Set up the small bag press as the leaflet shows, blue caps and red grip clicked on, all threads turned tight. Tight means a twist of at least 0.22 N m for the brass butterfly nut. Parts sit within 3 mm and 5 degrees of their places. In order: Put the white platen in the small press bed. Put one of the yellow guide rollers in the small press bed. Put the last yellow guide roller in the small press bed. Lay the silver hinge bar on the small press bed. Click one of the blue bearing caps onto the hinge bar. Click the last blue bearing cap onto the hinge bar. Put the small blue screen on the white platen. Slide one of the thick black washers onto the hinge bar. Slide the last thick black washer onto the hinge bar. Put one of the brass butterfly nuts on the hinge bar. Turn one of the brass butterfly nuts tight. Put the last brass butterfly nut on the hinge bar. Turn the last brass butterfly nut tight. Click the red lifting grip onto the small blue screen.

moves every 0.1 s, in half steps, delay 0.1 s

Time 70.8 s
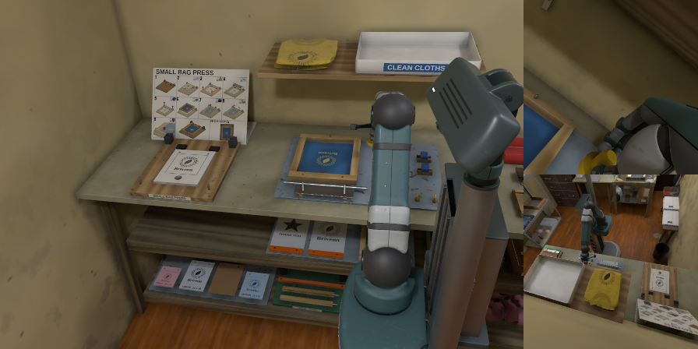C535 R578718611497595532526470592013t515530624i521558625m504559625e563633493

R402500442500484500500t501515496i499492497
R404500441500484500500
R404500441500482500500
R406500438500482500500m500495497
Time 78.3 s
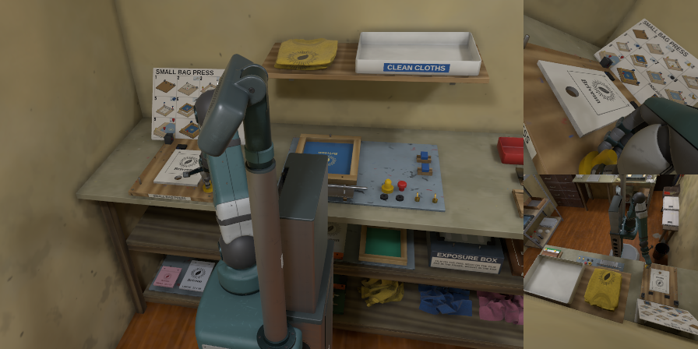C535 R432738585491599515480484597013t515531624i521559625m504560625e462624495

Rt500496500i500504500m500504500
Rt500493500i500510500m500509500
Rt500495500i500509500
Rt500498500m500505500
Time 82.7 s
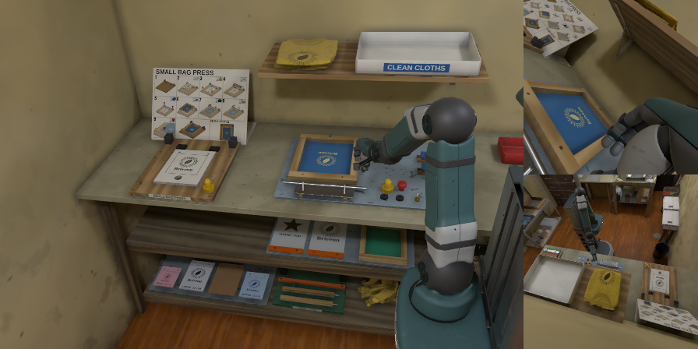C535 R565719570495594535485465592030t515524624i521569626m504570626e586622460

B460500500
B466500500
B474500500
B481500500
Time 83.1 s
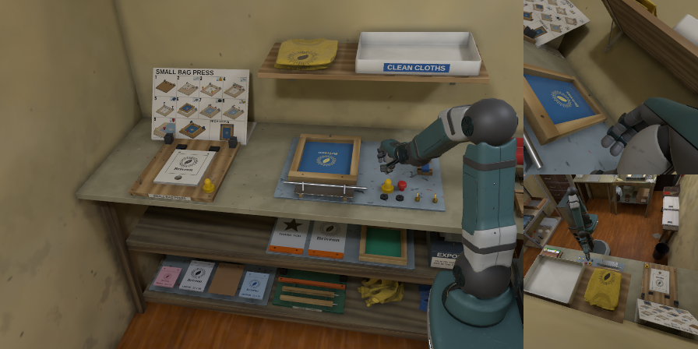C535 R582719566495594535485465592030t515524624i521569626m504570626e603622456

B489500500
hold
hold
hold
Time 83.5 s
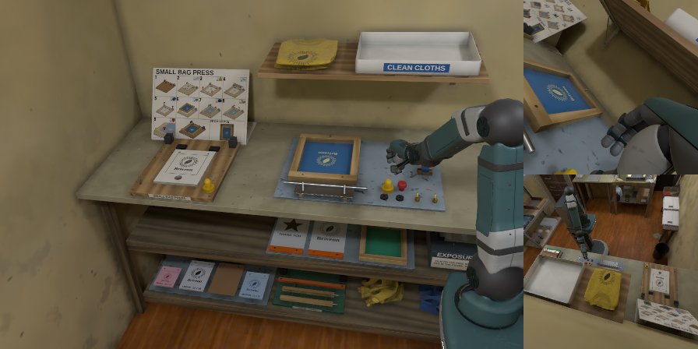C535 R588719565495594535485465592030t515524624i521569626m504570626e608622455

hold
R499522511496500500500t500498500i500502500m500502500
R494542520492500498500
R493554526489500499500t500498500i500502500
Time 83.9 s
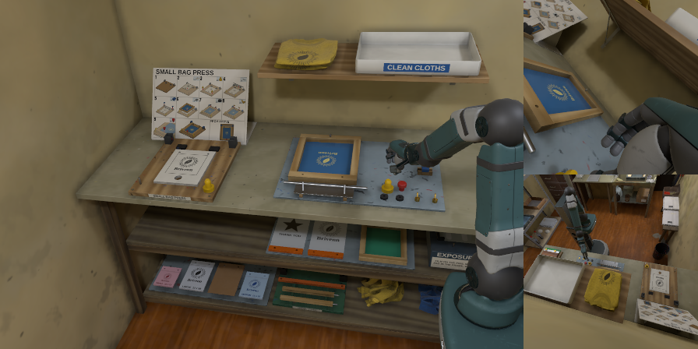C535 R587720566495594534485466593031t515524624i521570626m504570626e608623457

R494550524489500499500
R496542521492500498500
R496532516494500499500
R498518508
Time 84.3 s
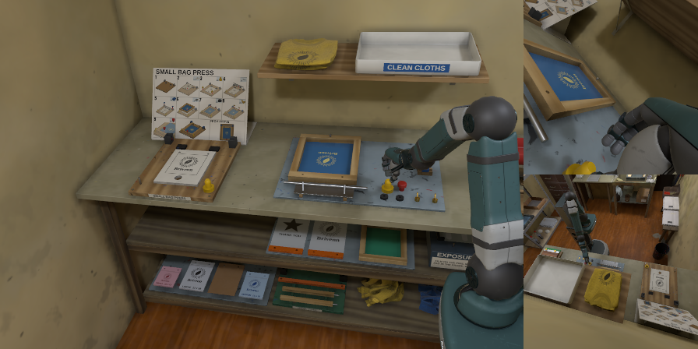C535 R586731570496596527485473595034t515522624i521572626m504571626e606626467

hold
R500500500
hold
R500502500
R500516500
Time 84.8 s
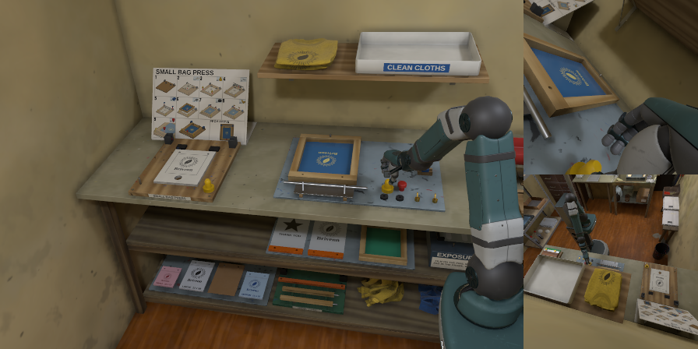C535 R586733571496597526485474595034t515522624i521572626m504571626e606628470

R500530500
R499534502
R500528500
R500516500
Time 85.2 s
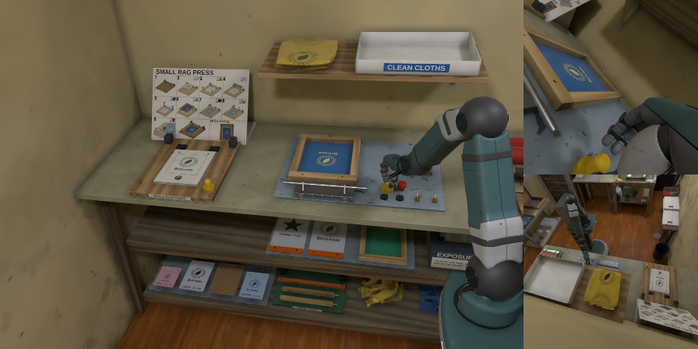C535 R586738572496597526485474595034t515522624i521572626m504571626e605629473

hold
hold
hold
Rt500505500i500494500m500494500
hold
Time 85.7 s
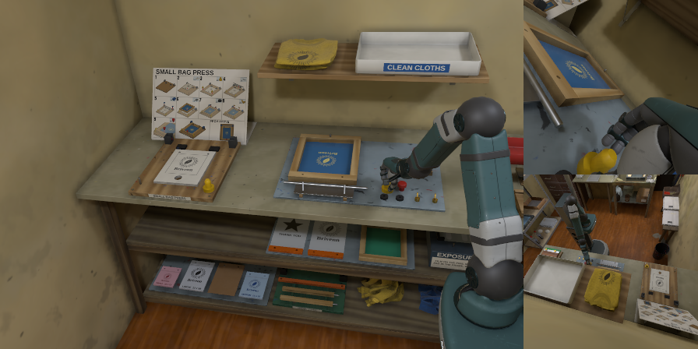C535 R586740572496597526485474595034t515522624i521572626m504571626e605630475

Rt500505500i500494500m500494500
Rt500504500i500494499m500494499
Rt500504500i500494499m500494499
Rt500504500i500495500m500494500
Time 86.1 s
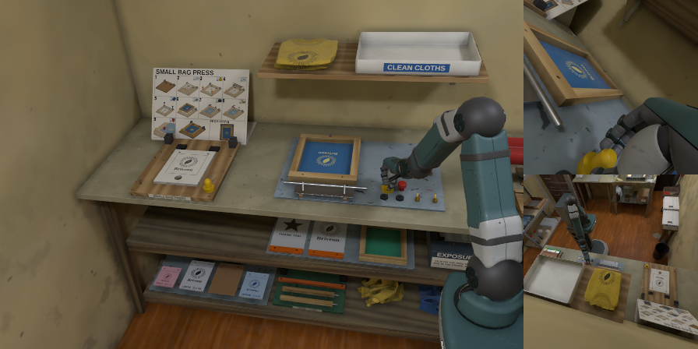C535 R586740572496597526485474595020t515528624i521563625m504563625e605630475

Rt500501500i500496500m500495500
Rt500503499i500500499m500500499
Rt501509497i499497498m500499498
Rt501514496i499494498m500498498
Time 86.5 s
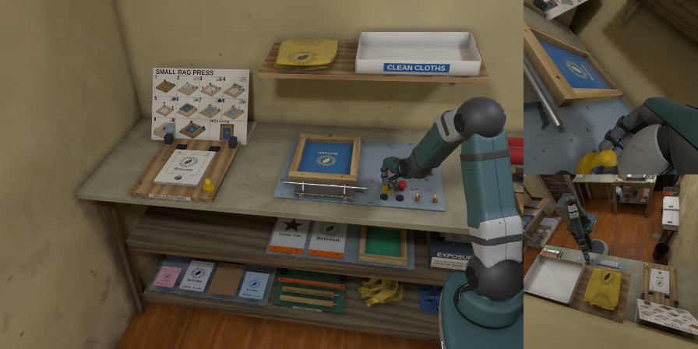C535 R586740572496597526485474595017t515529624i521561625m504561625e605630475

R500490500i499493498m500496498
R500474500i500492498m500495498
R499452497503500499500
R497432494504498500500
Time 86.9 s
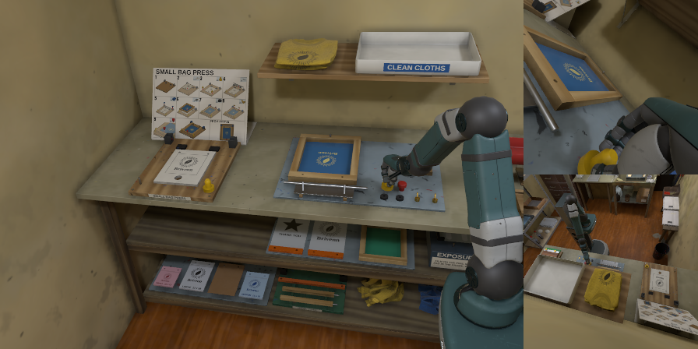C535 R586737572496597526485474595014t515532624i521560625m504561625e605629473

R482428479506496501500t500512497m501495499
R459440454506490501500
R447458437504486500500
R445470433504486502500
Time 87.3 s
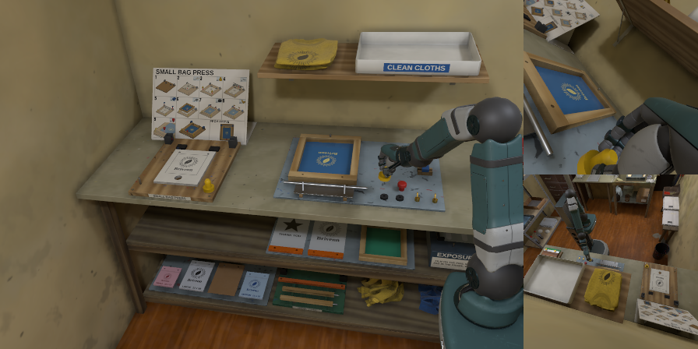C535 R580723565494595530480470593014t515531624i521560625m504561625e606624461

R451478438502486501500
R458484447502488501500
R466488457502490501500
R475490467502492501500
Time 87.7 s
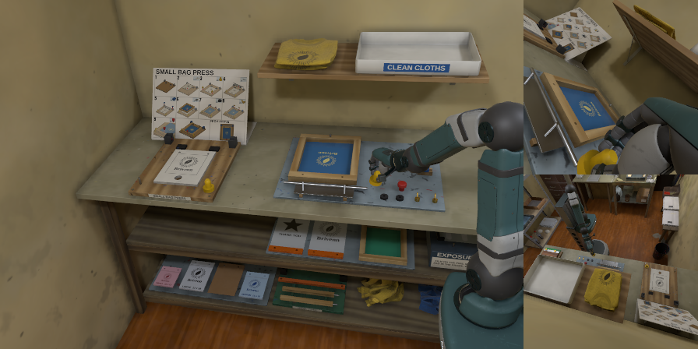C535 R571719553491595531472467590014t515531624i521560625m504561625e607621449

R482492477
R489496490
hold
hold
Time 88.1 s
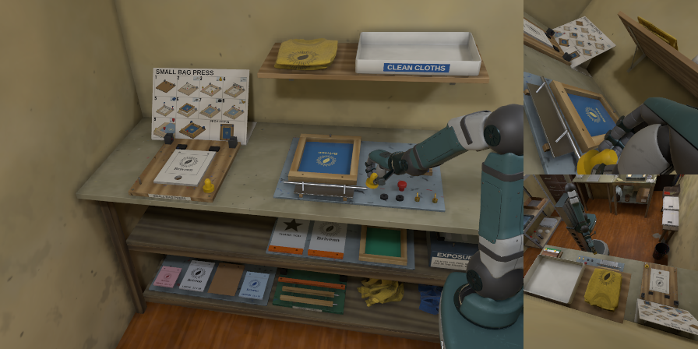C535 R568718549489594532469467589014t515531624i521560625m504561625e608620445

R500500500500500500500
B501500500
B505500500
B511500500
B518500500
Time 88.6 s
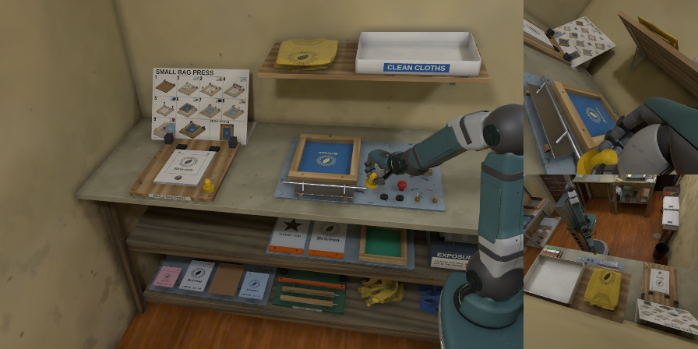C535 R568718550489594532469467589014t515531624i521560625m504561625e607620446

B524500500
B530500501
B535500501
B540500501
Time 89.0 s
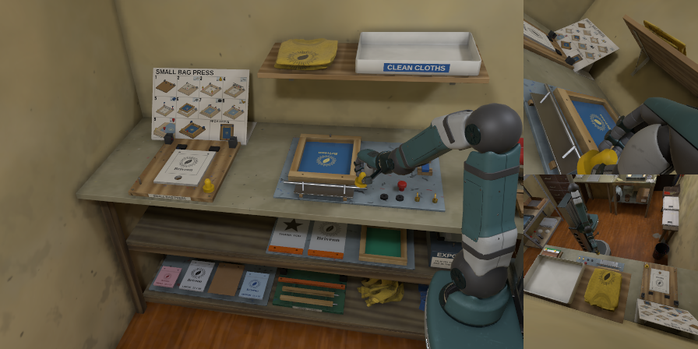C535 R558718552489594532469467589014t515531624i521560625m504561625e598620448

B545500500
B550500500
B555500500
B559500501
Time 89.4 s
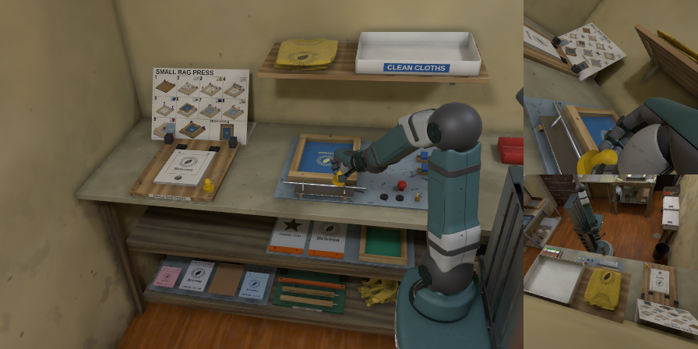C535 R540718556489594532469467589014t515531624i521560625m504561625e579620452

B563500501
B566500501
B569500501
B572500501
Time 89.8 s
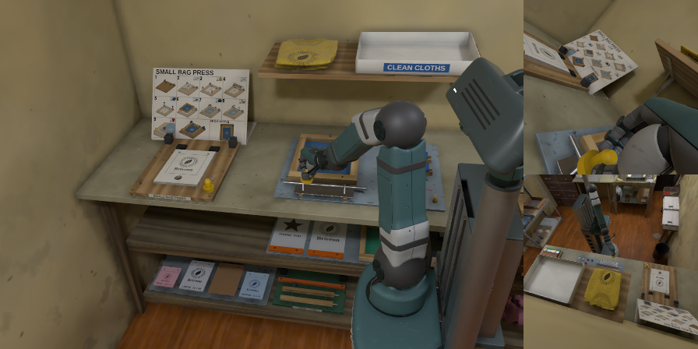C535 R514718562489594532469467589014t515531624i521560625m504561625e554620458

Rt501513496m500494497 B574500501
B575500501
B576500501
B576500501
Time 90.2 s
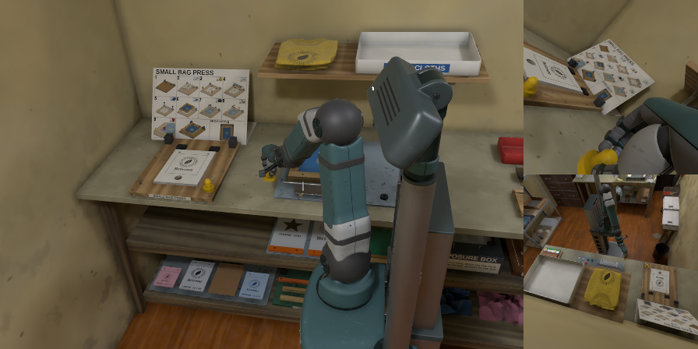C535 R484718568489594531469467589014t515531624i521560625m504560625e524620464

B576500501
B576500501
B576500501
B574500501
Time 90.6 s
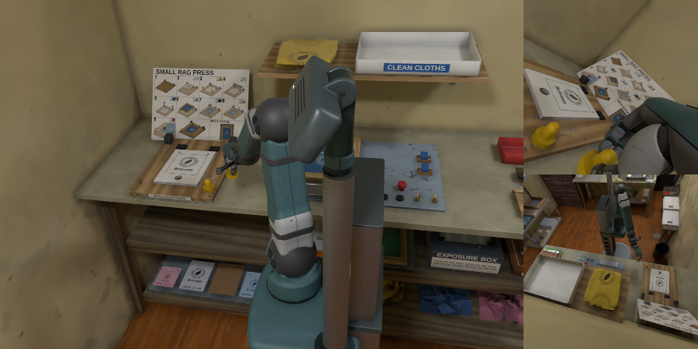C535 R452718575489594531469467589013t515531624i521560625m504560625e493620471

B572500501
B569500501
B566500501
B563500501
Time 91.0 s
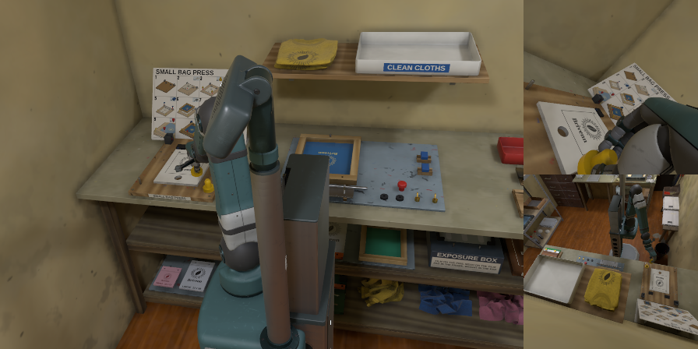C535 R422718582489594531468467589013t515531624i521560625m504560625e463620478

B560500501
B556500500
B551500500
B546500500
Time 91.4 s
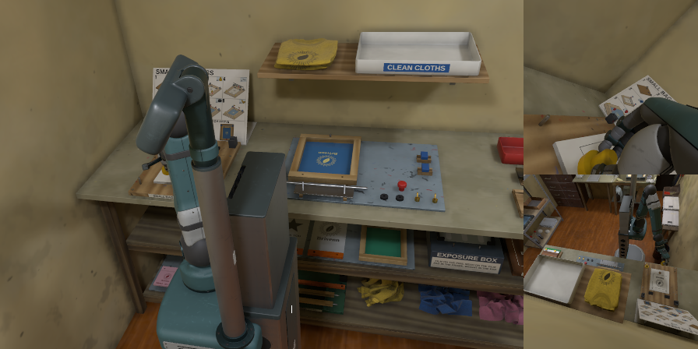C535 R397718587489594531468467589013t515531624i521560625m504560625e438620483

B541500501
B536500501
B531500501
B525500500
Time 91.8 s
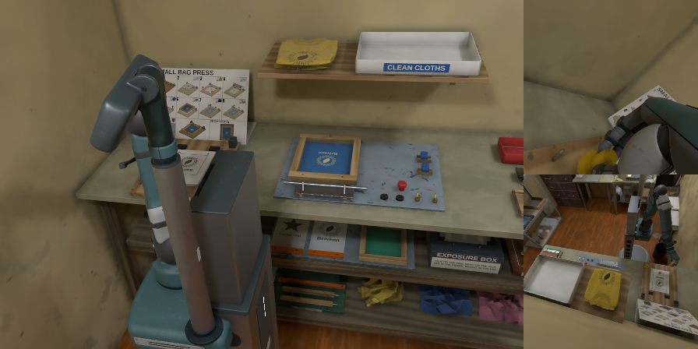C535 R379718591489594531468467589013t515531624i521560625m504560625e421620487

B518500500
B512500500
B506500500
hold
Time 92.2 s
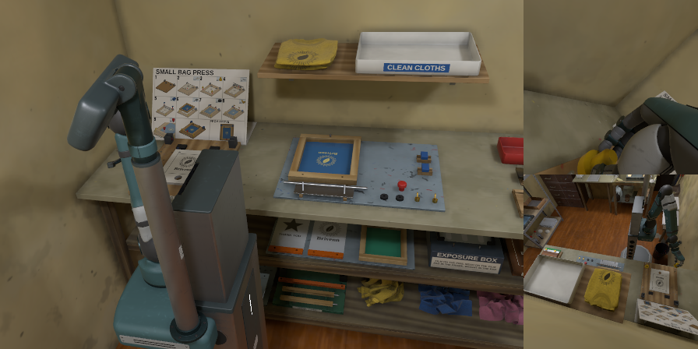C535 R371718592489594531468467589013t515531624i521560625m504560625e412620489

hold
hold
R498500499
hold
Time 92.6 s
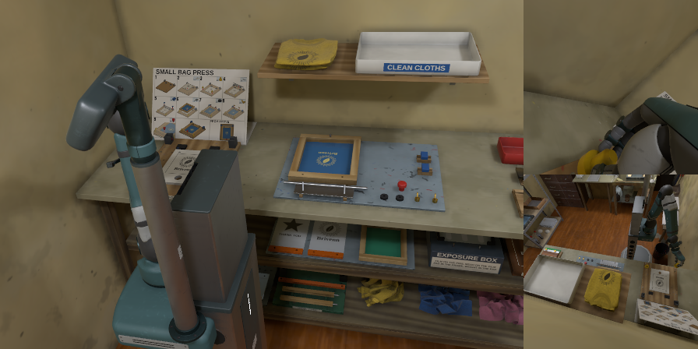C535 R371718592489594531468467589013t515531624i521560625m504560625e412620489

hold
R499502502
R495508513493500496500
R492516525488498494500
R488526532484498492500
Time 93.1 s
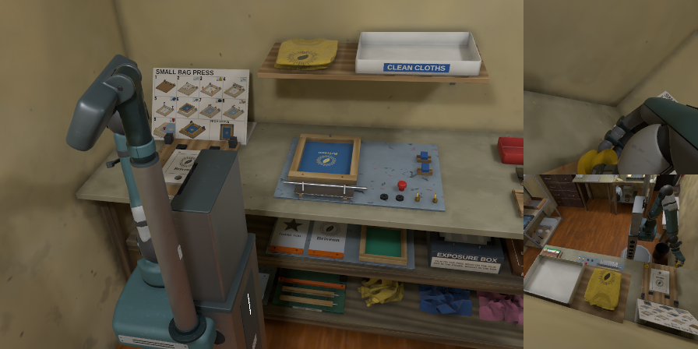C535 R371718593490595530468469589013t515531624i521560625m504560625e411620490

R487534534482496491500
R491538527486498493500
R494536517491498495500
R498530508
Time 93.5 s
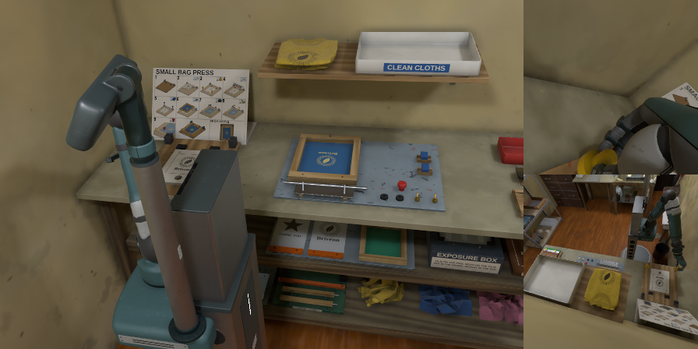C535 R368725599495598518465481592013t515531624i521560625m504560625e408623500

R498522504
R499512502
R500504500
hold
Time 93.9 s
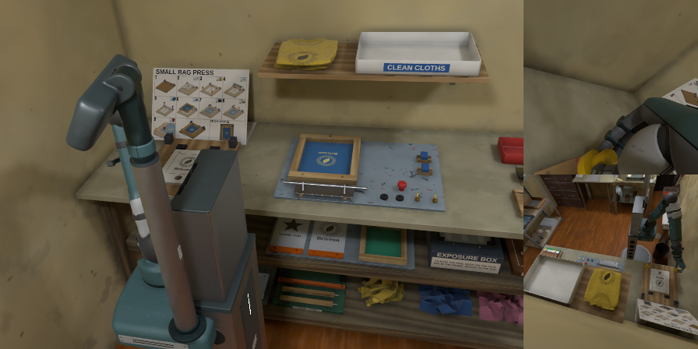C535 R368730600496599517464483592013t515531624i521560625m504560625e406624505

hold
R500500500
R500502500499498497500
R500506500497498496500
R500508500
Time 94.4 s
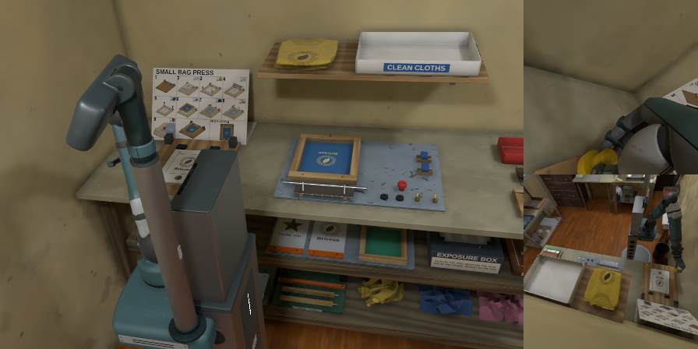C535 R368731600497599516463484591013t515531624i521560625m504560625e406625505

R500508500
R500510500
R500510500
R500510500
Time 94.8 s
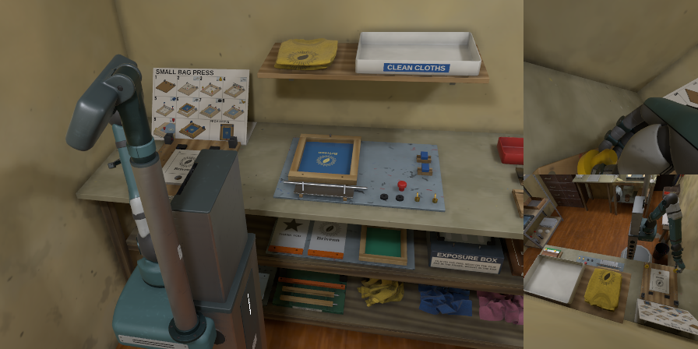C535 R368733600497599516463484592013t515531624i521560625m504560625e406625506

R500510500
R500512500
R500512500
R500510500
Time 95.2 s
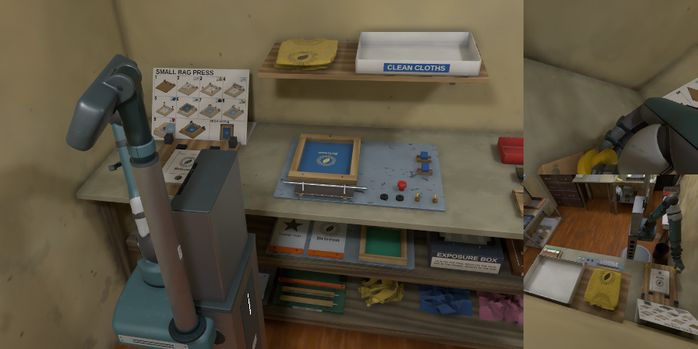C535 R368735600497599516463485592013t515531624i521560625m504560625e405626508

R500510500
R500510500
R500510500
R500510500
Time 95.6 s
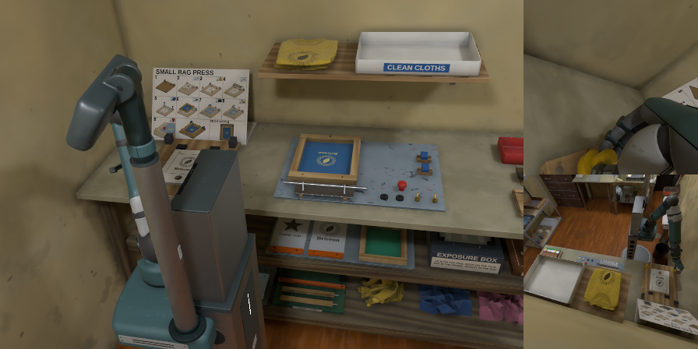C535 R368737600497599516463484592013t515531624i521560625m504560625e405626509

R500508500
R500504500
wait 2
Rt500506498i500497499m500498499
Rt500499500i500499500m500499500
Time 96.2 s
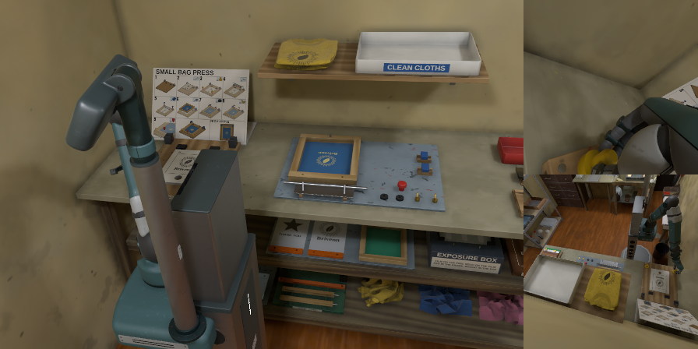C535 R368738600497599516463484592013t515532624i521560625m504560625e404627510

Rt500498500i500502500m500502500
Rt500496500i500504500m500504500
Rt500494500i500508500m500508500
Ri500508500m500507500
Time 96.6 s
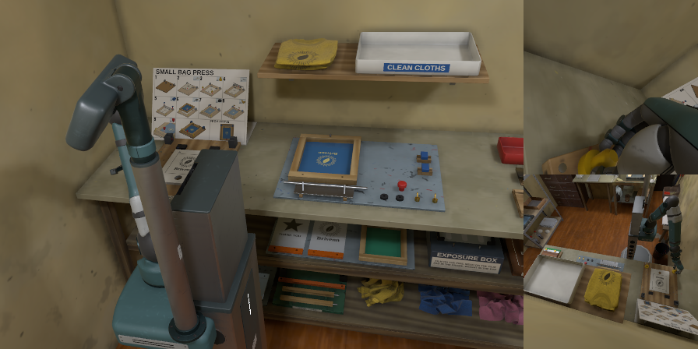C535 R368739600497599516463484592020t515528624i522562625m504563625e404627510

Rt500497500
hold
R500488500
R500470500
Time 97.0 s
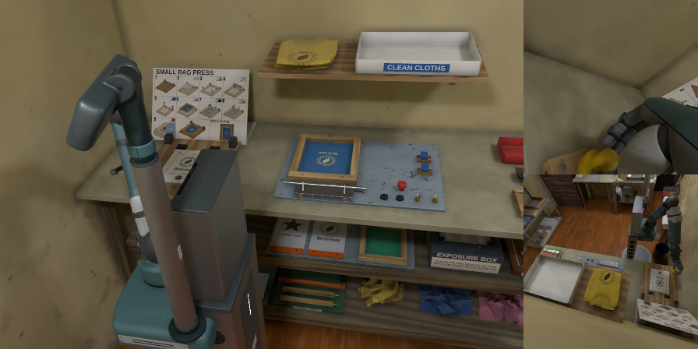C535 R368738600497599516463485592030t515524624i522569625m504569625e404627510

R510450498504502502500
R524438497507506504500
R552442495508514506500
R582462493506524510500
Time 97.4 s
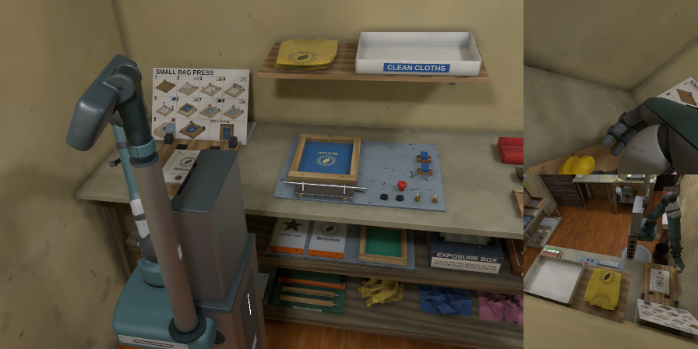C535 R371728600496598519466481592030t515524624i522569625m504569625e407624503

R603482492505530512500
R610488492505532512500
R610492487506532510500
R608494479506532510500
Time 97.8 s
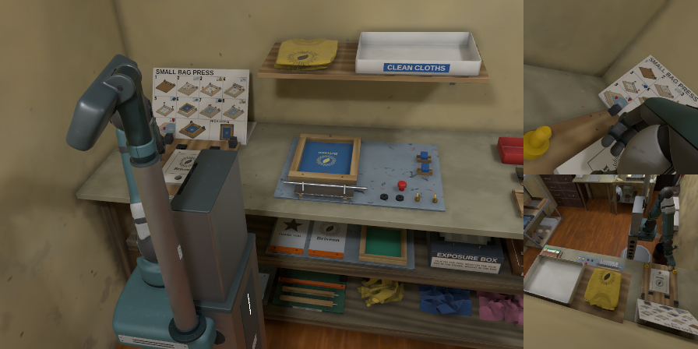C535 R392723598493597525488475596030t515524624i522569625m504569625e413621495

R601498478506530510500
R591500477505528507500
R578502480505524507500
R563500483504520505500
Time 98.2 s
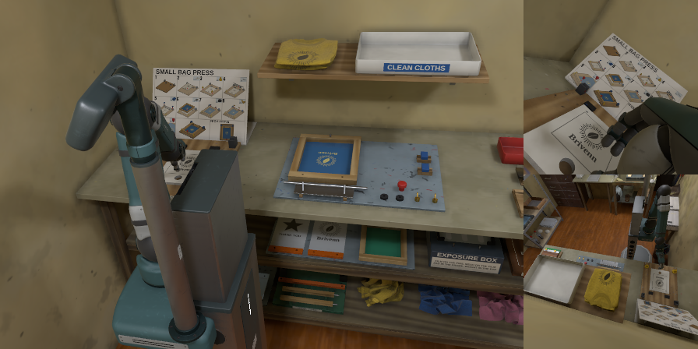C535 R410723594491595530510470595030t515524624i522569625m504569625e416620488

R544500489503514504500
R523500494
hold
hold
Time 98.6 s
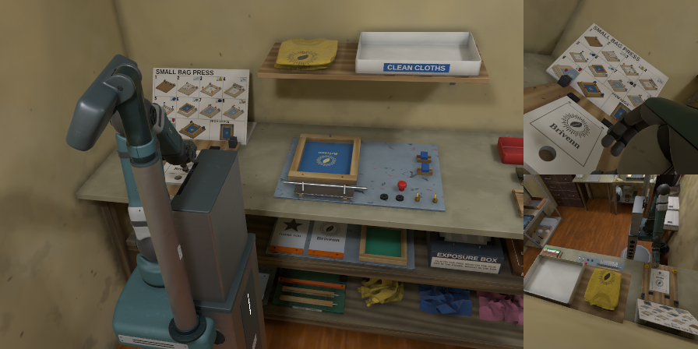C535 R418723592492594533519469593030t515524624i522569625m504569625e417620486

hold
B498500500
B492500500
B483500500
B473500499
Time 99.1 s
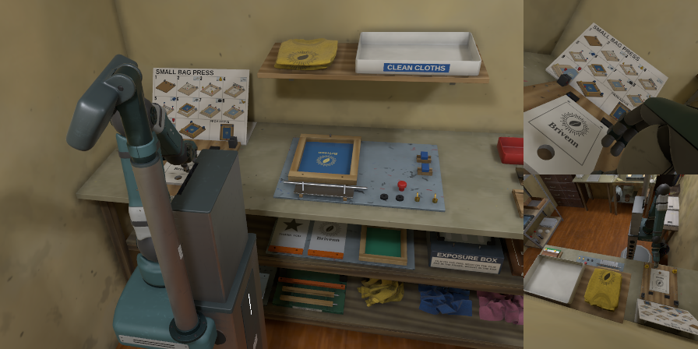C535 R419723592492594533519469593030t515524624i522569625m504569625e418620485

B465500499
B457500499
B449500499
B442500498
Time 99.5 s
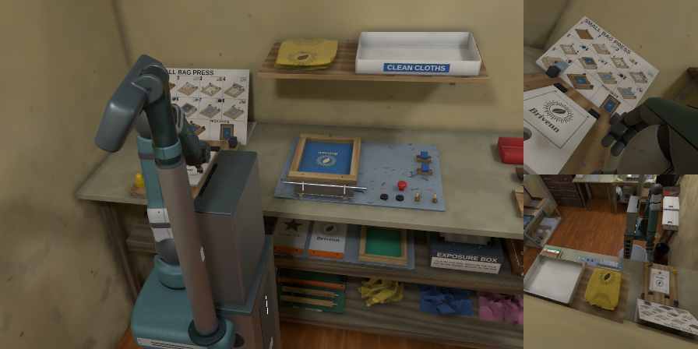C535 R433723589492594533519469593030t515524624i522569625m504569625e431620482

B437500498
B434500498
B431500498
B429500498
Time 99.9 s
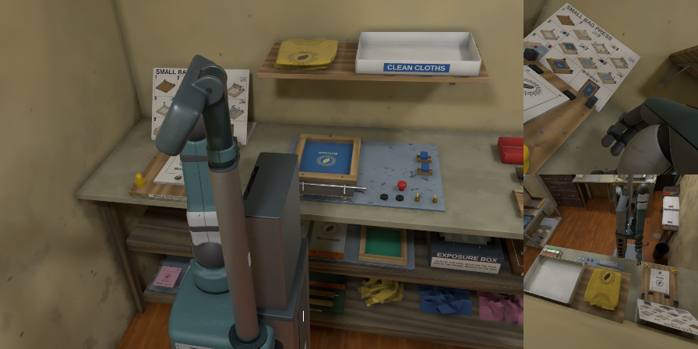C535 R458723583492594533519469593030t515524624i522569625m504569625e457620477

B427500498
B428500498
B430500498
B432500499
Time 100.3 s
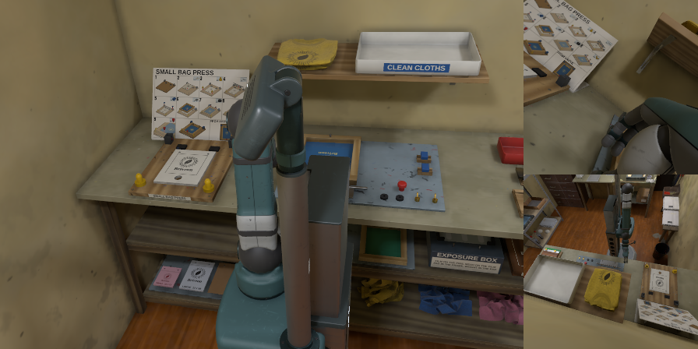C535 R488723577492594533520469593030t515524624i522569625m504569625e486620470

B437500499
B442500499
B449500499
B455500499
